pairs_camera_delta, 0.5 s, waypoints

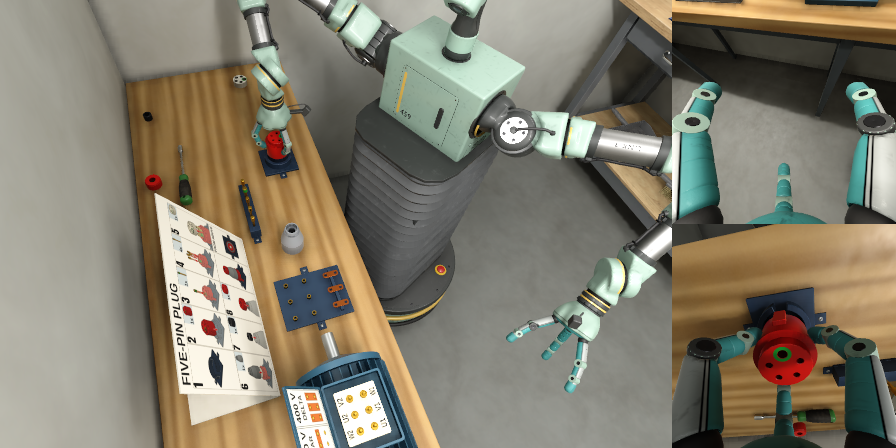R -175 -239 1234, -5 54 84, -35 78 -52, 56, tips 0 -36 146, 32 19 147, -31 18 146. L 464 302 940, -56 80 21, -81 -58 3, 142, tips 0 82 147, 71 -41 147, -71 -41 147. Base. Camera 992, 6 -55 -84

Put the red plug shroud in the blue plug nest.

R: position x=+2 y=+4 z=+1 rotation rx=-0.5 ry=+0.0 rz=+0.5 grip=-15 thumb thumb_x=+0 thumb_y=+17 thumb_z=-5 index index_x=-21 index_y=-14 index_z=-9 middle middle_x=+20 middle_y=-12 middle_z=-8 | L: position x=+0 y=-1 z=+0 rotation rx=-0.1 ry=+0.0 rz=+0.0 | base forward=+0 left=+0 turn_left=+0.0
